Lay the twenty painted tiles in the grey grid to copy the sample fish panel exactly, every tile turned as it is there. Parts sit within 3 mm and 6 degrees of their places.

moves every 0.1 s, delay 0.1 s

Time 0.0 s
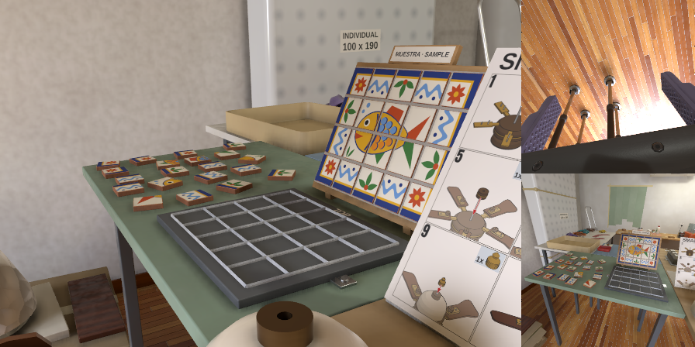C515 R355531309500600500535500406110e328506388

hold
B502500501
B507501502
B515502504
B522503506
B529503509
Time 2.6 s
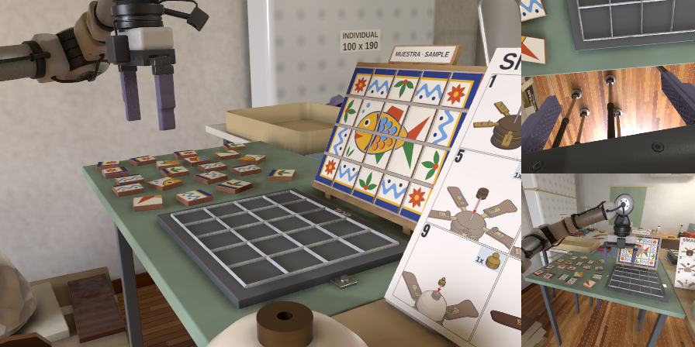C515 R462531429500600500560500420110e415506497

B537504511
B530503509
B523503507
B516502505
B509501503
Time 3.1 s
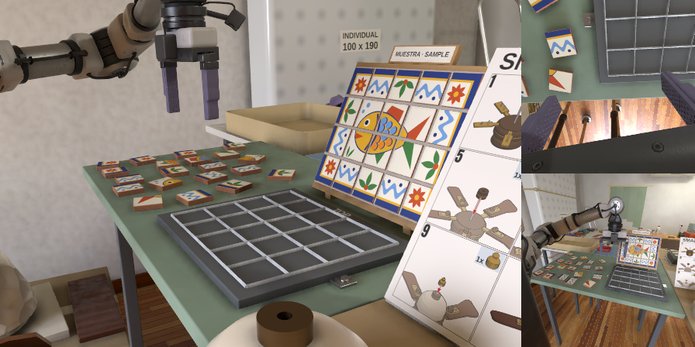C515 R472531444500600500562500422110e423506511

hold
hold
hold
hold
hold
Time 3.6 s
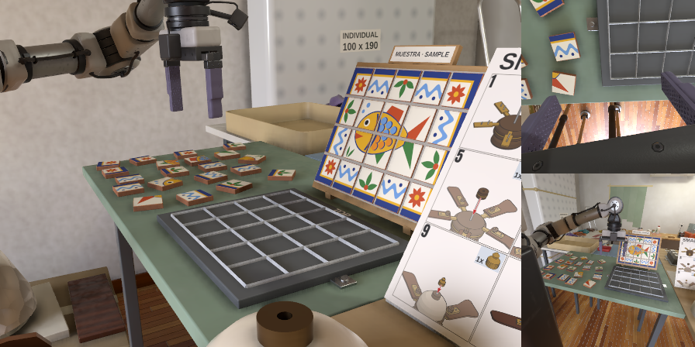C515 R473531445500600500562500422110e423506511

R499502507500497500460e492491505
R497504515500494500460e482485512
R495506525500490500460e472480517
R494508533500487500500e462474520
R493511542500486500500e454470520
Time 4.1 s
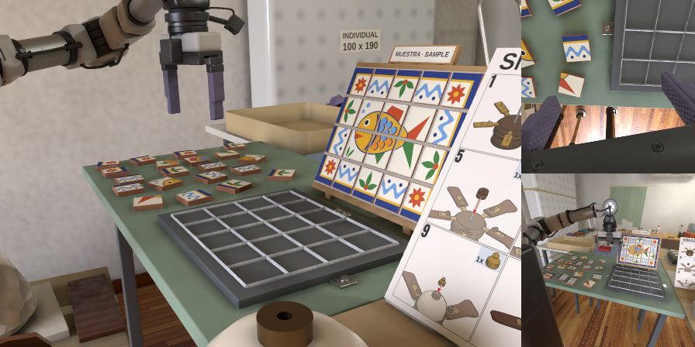C515 R471534455500600500573500431100e411497518

R492513550500485500460e451478519
R491513553499484500500e455494517
R491513553500484500500e460506515
R491514552500485500500e464509512
R491514552500485500500
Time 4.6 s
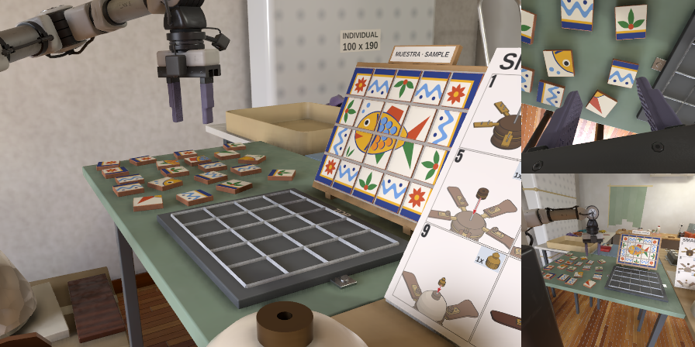C515 R465541483500600499589500455060e388494527

R491513553500485500500
R492513553501484500500
R492513552501484500500e474507504
R491514552500485500500e478505502
R491513552500485500500e479506502
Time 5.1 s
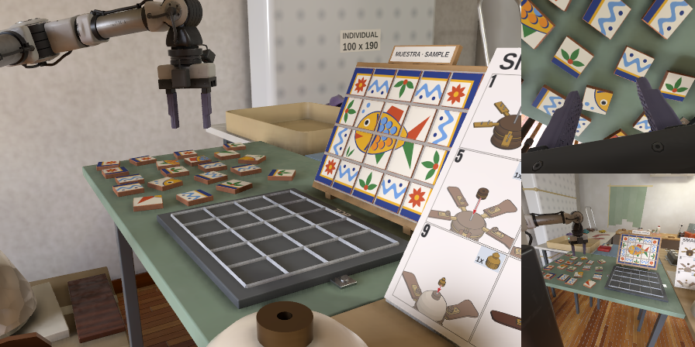C515 R459549512500600499599500483060e372499529

R491513553501485500500e484506501
R491513553501485500500e487506501
R491514552500484500500e491508501
R492513552500484500500e494508501
R492513551501485500500e495505500
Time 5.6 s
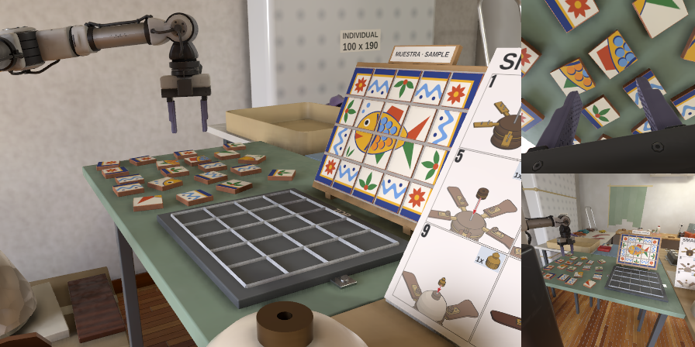C515 R454556540499600499599501513060e365504530

R493511545501486500500
R494509537501487500500
R496507526500489500500
R497505517500493500500
R499502508501497500500
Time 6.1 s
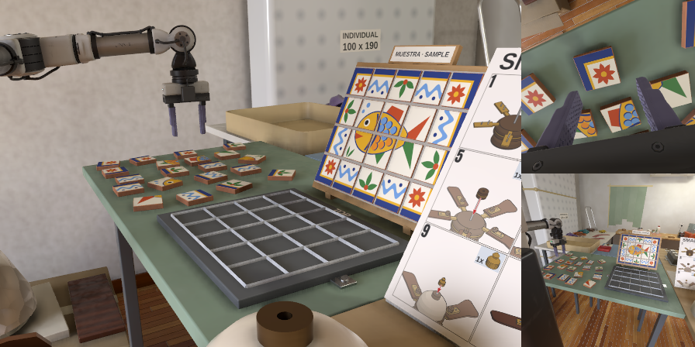C515 R450561558499600499594501534060e366506530

hold
hold
R500500500500500500500
R499501500
R497507499
R495514499
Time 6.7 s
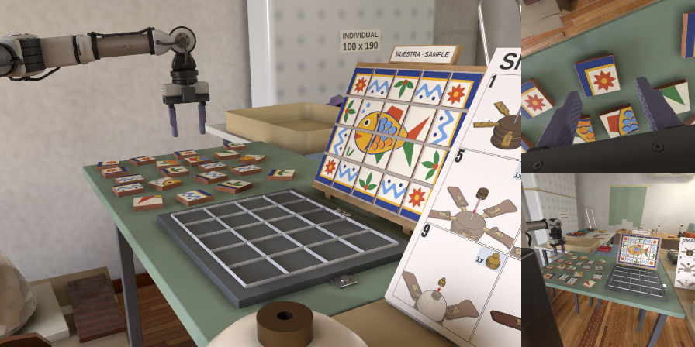C515 R450561559499600500594501534060e365507530

R495518499501499500500
R495518499e494505500
R495517498
R496514499
R498511500
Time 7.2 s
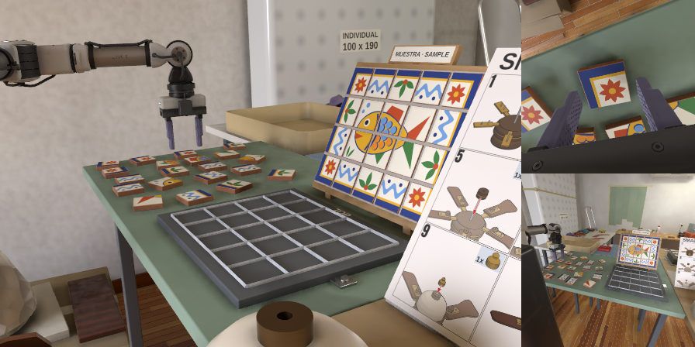C515 R447570558499600501594500535060e362511530

R500508500
hold
R500502500
R500501500500499500487
R500500500
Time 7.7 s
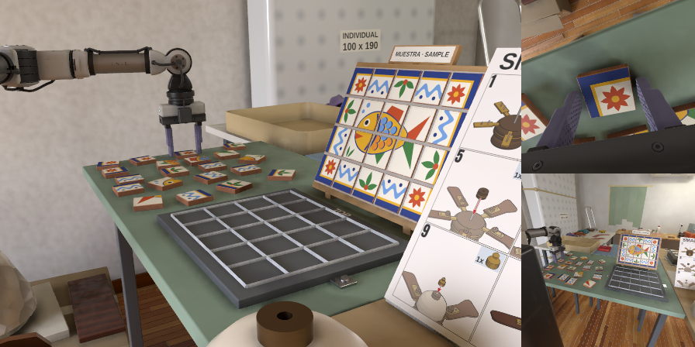C515 R447574558499600501594501535060e362512530

hold
hold
hold
hold
R500499500
R500491500500500500494
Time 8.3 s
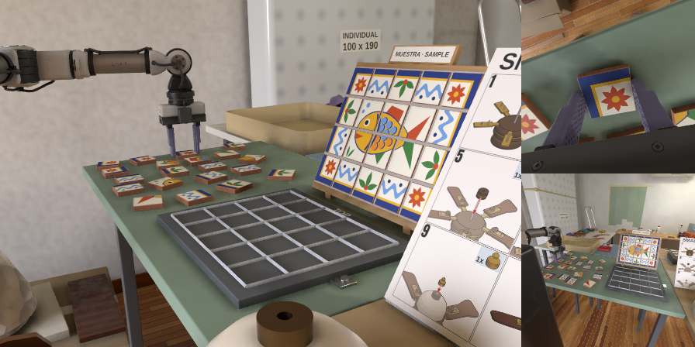C515 R447574558499600500593501536051e362512530

R501483499500501500500
R504479492500505500500
R509479483500509500500e505486500
R515482473500512500500
R519487464500516500500
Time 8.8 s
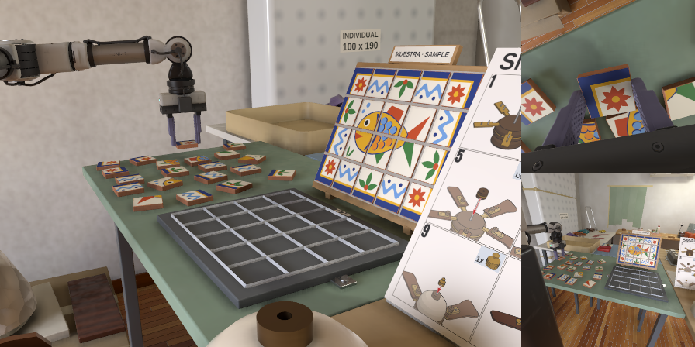C515 R450564553499600501596500527051e364507530

R523492458500518500500
R525495455500518500500e522495499
R526498453499517500500e524497499
R526499452499517500500e528498498
R526500452500518500500
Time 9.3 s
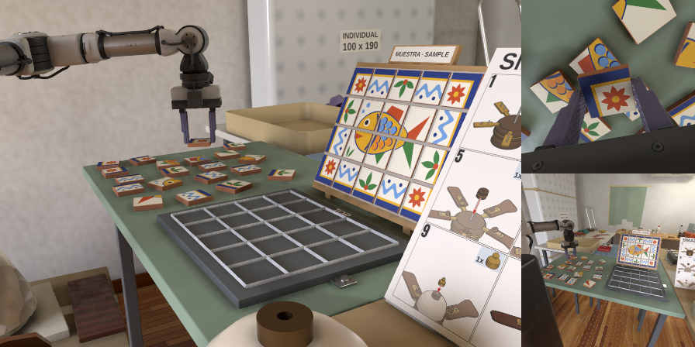C515 R464561530500600501600500494051e376505530

R526501452500518500500
R527499453499517500500e533499494
R526500453499517500500
R525500453500518500500
R526501452500518500500
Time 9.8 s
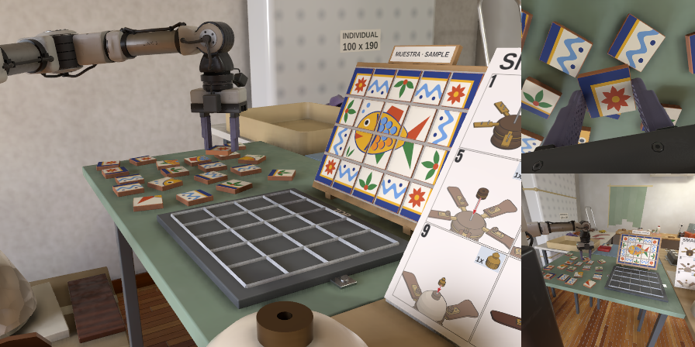C515 R479561504499600500592501462051e395506526

R526500452499517500500e539499485
R526500453499517500500e538497483
R526500453500518500500e537498481
R526501453500518499500e538500478
R526501453500518499500
